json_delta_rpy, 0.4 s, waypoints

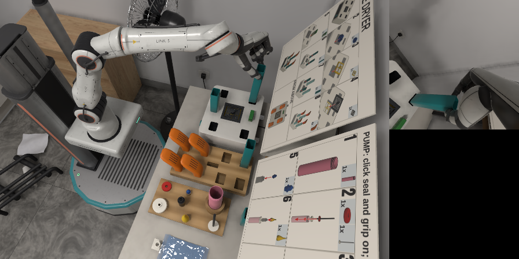R 725 239 239, 58 -1 -81, 2 100 0, 21, tips 22 36 176, 22 93 178, 10 64 89, -14 60 80, -31 60 72. Base. Camera 731 -470 979, -19 46 -87, 95 30 -4

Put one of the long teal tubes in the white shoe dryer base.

{"arm": {"position": {"x": 0.9, "y": 0.1, "z": -4.1}, "rotation": {"roll": 0.4, "pitch": -0.3, "yaw": 0.1}, "grip": 0.04, "thumb": {"thumb_x": 1.8, "thumb_y": 24.4, "thumb_z": -6.6}, "index": {"index_x": 4.1, "index_y": -25.0, "index_z": -8.0}, "middle": {"middle_x": -0.1, "middle_y": -0.3, "middle_z": 0.5}, "ring": {"ring_x": -0.3, "ring_y": 0.4, "ring_z": -0.2}, "little": {"little_x": 0.6, "little_y": 0.0, "little_z": -0.2}}, "base": {"forward": 0.3, "left": 0.0, "turn_left": 0.0}}
